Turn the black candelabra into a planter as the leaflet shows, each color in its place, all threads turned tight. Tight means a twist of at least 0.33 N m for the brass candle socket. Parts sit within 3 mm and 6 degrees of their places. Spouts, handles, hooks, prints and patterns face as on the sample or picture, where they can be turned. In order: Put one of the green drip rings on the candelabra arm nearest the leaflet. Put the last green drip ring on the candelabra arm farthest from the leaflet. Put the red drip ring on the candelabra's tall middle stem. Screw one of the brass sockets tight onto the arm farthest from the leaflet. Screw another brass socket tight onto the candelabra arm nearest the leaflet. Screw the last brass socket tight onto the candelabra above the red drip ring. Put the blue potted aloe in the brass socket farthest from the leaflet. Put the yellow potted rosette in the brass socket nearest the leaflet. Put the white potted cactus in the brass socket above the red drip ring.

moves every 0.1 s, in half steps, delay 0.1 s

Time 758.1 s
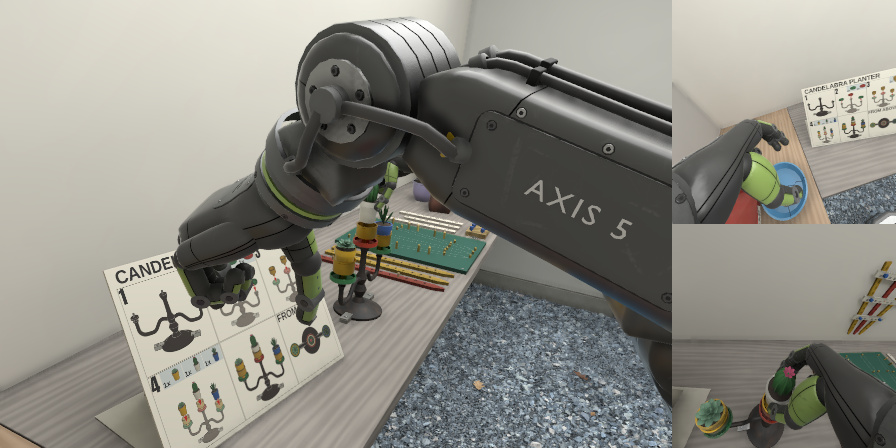C517 R524566528466591476441499581038t516518624i524571625m506572625r490543556l478542551e629523538 L486543347513593535593500464062t515492624i524414626m506415626r490460566l478461560e564519279

R501498499
hold
R503500497
R503504497
R503508497
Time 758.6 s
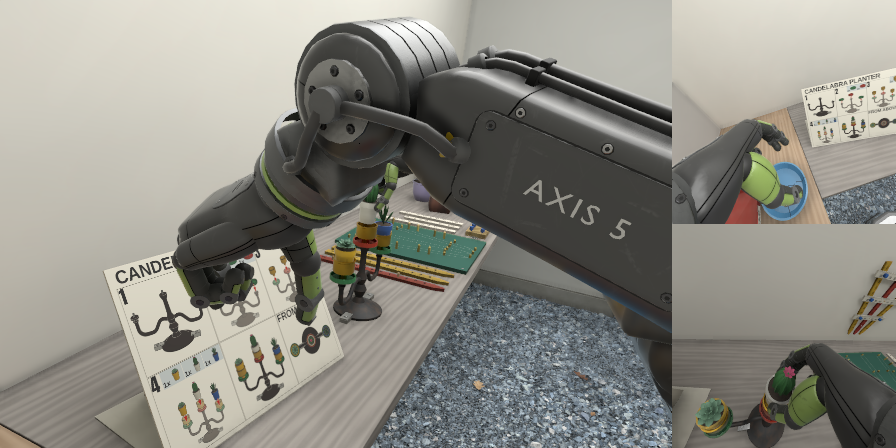C517 R524567528466591476441500581038t516518624i524571625m506572625r490543556l478542551e629523538 L486543347513593535593500464062t515492624i524414626m506415626r490460566l478461560e564519279

R503508500
R503508500
R503508500500500500500
R501508499
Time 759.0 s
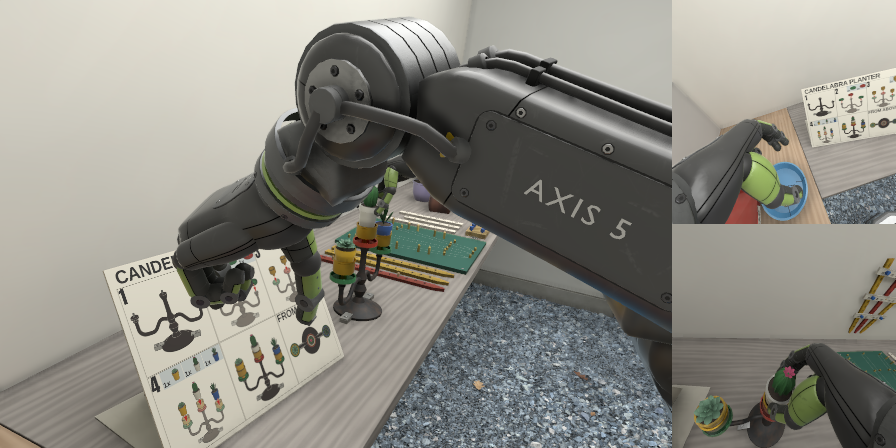C517 R524569528466591476441500581038t516518624i524571625m506572625r490543556l478542551e629524538 L486543347513593535593500464062t515492624i524414626m506415626r490460566l478461560e564519279

R501508499
R503508500
R503508500
R503508500499500499500
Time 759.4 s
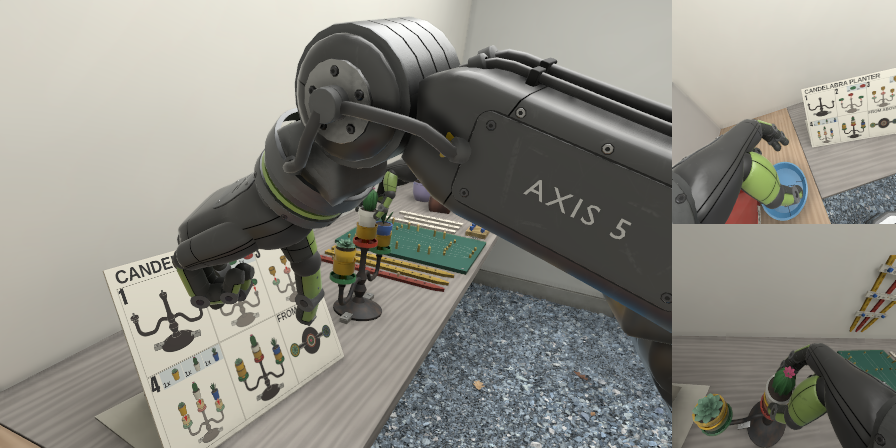C517 R524572528467591476441500581038t516518624i524571625m506572625r490543556l478542551e629524538 L486543347513593535593500464062t515492624i524414626m506415626r490460566l478461560e564519279

R504506499
R503506500
R501508499
R501508499
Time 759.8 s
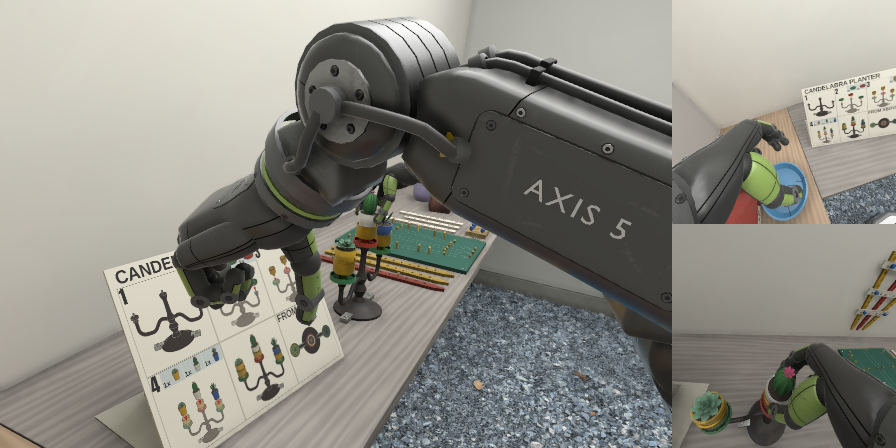C517 R524574528467591475441501581038t516518624i524571625m506572625r490543556l478542551e629524538 L486543347513593535593500464062t515492624i524414626m506415626r490460566l478461560e564519279

R503508500
R504506499
R503498500500500500500
hold
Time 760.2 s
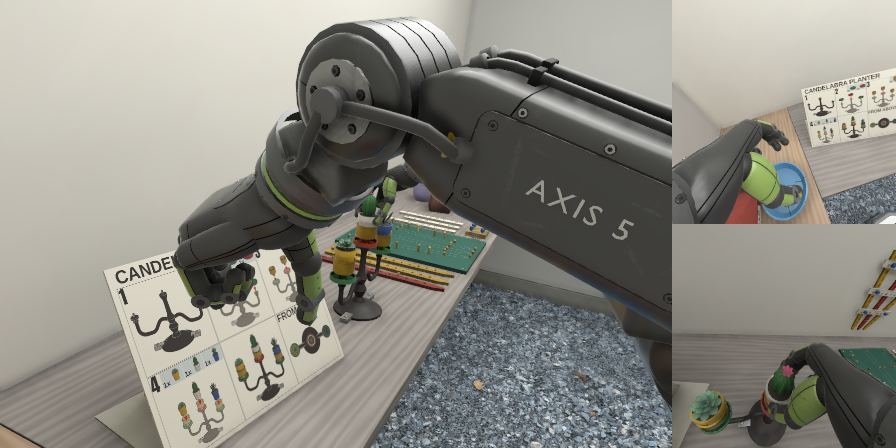C517 R524574528467591475441500581038t516518624i524571625m506572625r490543556l478542551e629525538 L486543347513593535593501464062t515492624i524414626m506415626r490460566l478461560e564519279

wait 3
Rt500515498m500492498
Rt500513498m500493498
Rt500506499i499497499m500497499
Rt500499500i500501500m500501500
Rt500498500i500503500m500503500
Rt500496500i500505500m500505500
Rt500491500i500511500m500511500r500499502l500499501
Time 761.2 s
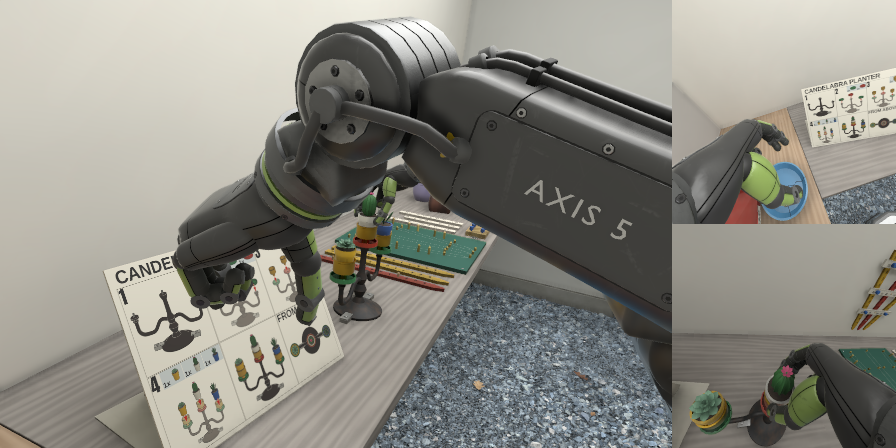C517 R524574528467591475441500581043t516516625i524573625m506574625r490543556l478542551e629525538 L486543347513593535593500464062t515492624i524414626m506415626r490460566l478461560e564519279

Rt499493500m500509500r500498506l501498505
Rt499497500i500506500r500499504l500498504
Rr500497504l501498504
Rr500498504l500499505
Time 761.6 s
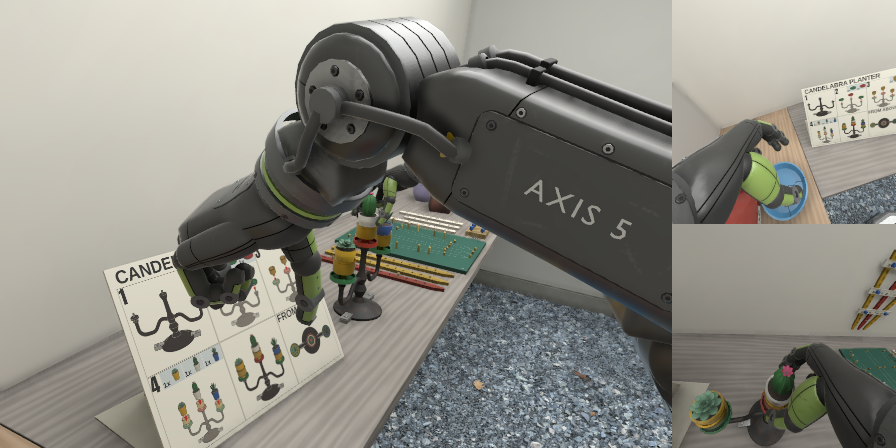C517 R524575528467591475441500581059t515509625i524583625m506583625r490541560l478540555e629525538 L486543347513593535593500464062t515492624i524414626m506415626r490460566l478461560e564519279

Rt500501500
hold
Rr500500502
Rt500498500i499503500m500503500
R507486502r500501501
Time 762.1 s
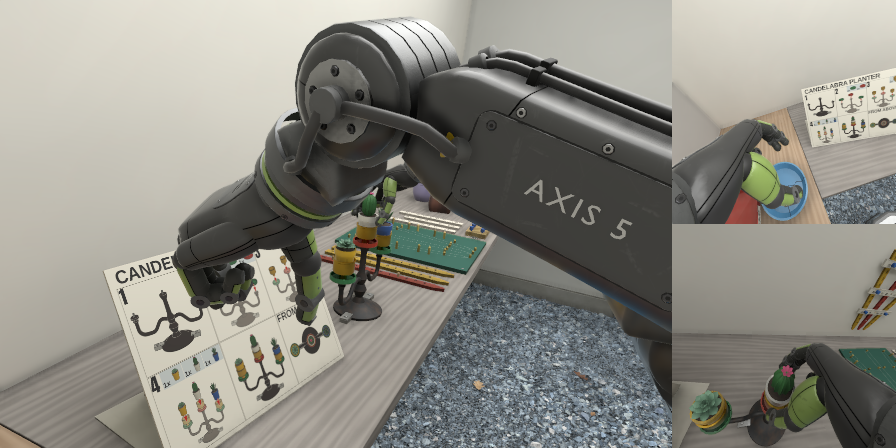C517 R524575528467591475441500581058t515510625i524583625m506583625r490539565l478539559e629525538 L486543347513593535593500464062t515492624i524414626m506415626r490460566l478461560e564519279

R513470507m500502500r500501501
R521448513
R528430520
R540432533
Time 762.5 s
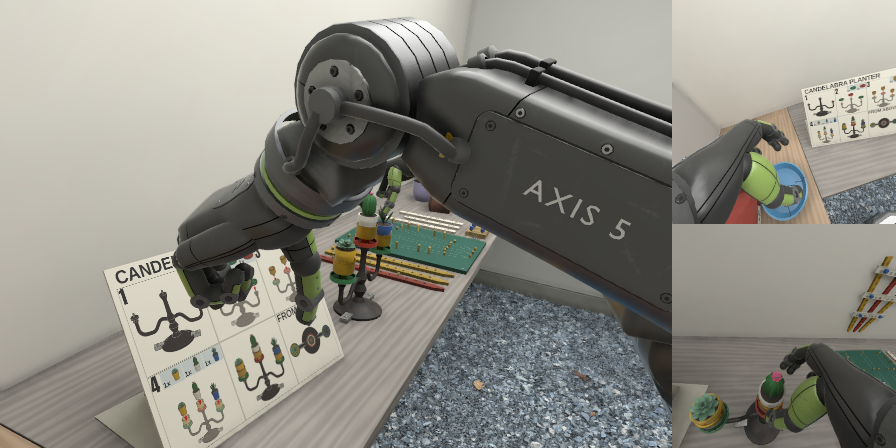C517 R527567530467591475441500581062t515508625i523586625m507586625r490540566l478539559e632523538 L486543347513593535593500464062t515492624i524414626m506415626r490460566l478461560e564519279

R553448552
R559470562
R559486565
R548494553
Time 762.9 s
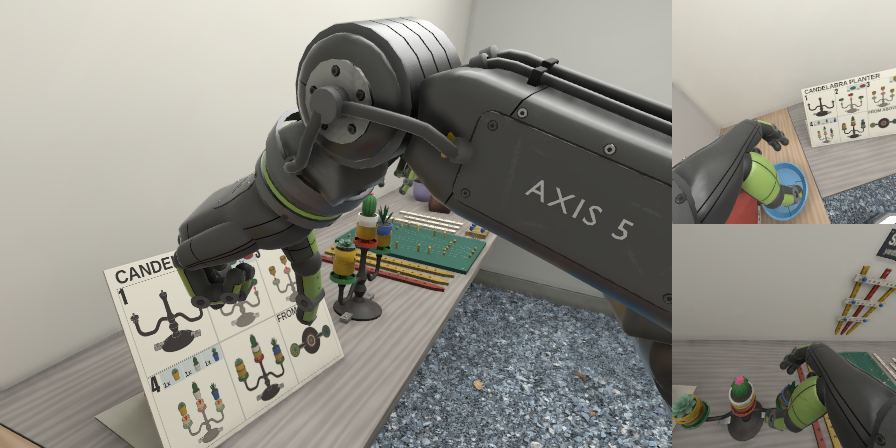C517 R538558540467591475441500580062t515508625i523586625m507586625r490540566l478539559e643519536 L486543347513593535593501464062t515492624i524414626m506415626r490460566l478461560e564519279

R536498538
R519498520501502499500
R507498507
hold
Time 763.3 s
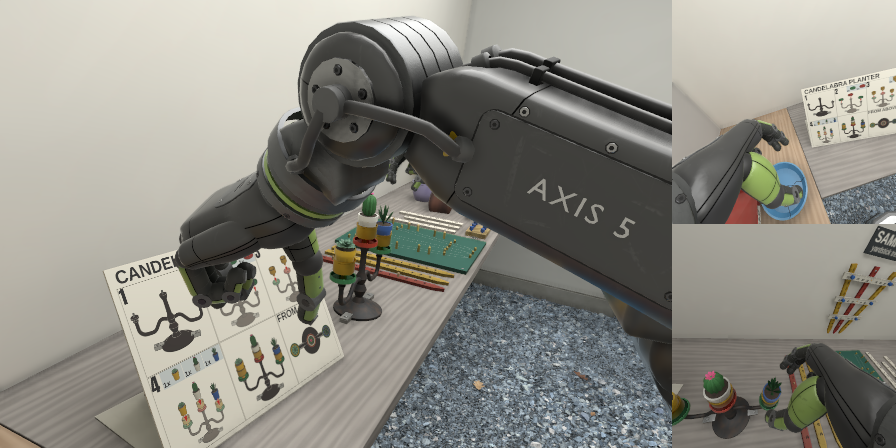C517 R544557548467591476441500581062t515508625i523586625m507586625r490540566l478539559e651517533 L486543347513593535593501464062t515492624i524414626m506415626r490460566l478461560e564519279

hold
hold
hold
hold
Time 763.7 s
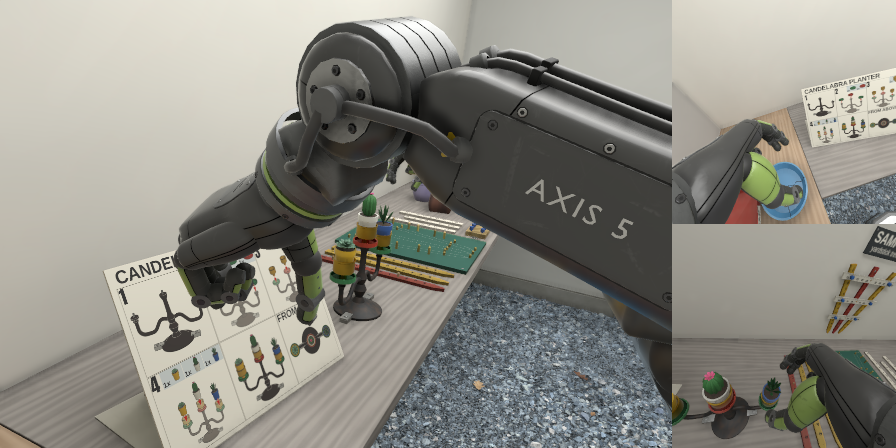C517 R544557548467591476441500581062t515508625i523586625m507586625r490540566l478539559e651517533 L486543347513593535593500464062t515492624i524414626m506415626r490460566l478461560e564519279

hold
hold
hold
hold
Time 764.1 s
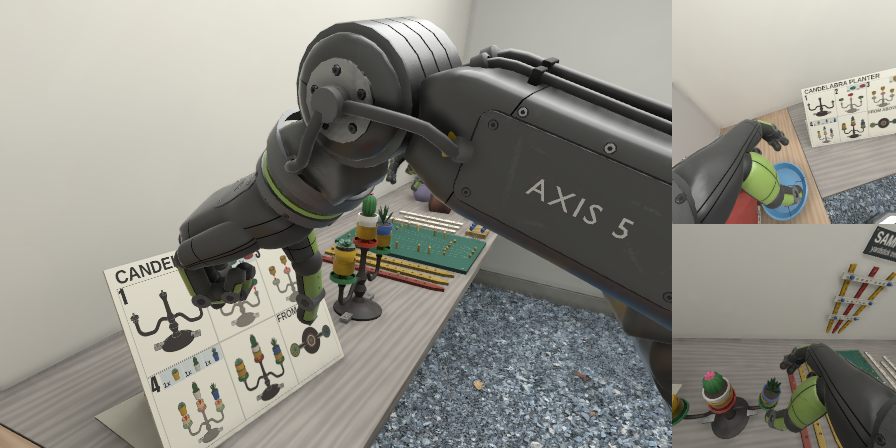C517 R544557548467591476441500581062t515508625i523586625m507586625r490540566l478539559e651517533 L486543347513593535593501464062t515492624i524414626m506415626r490460566l478461560e564519279

done
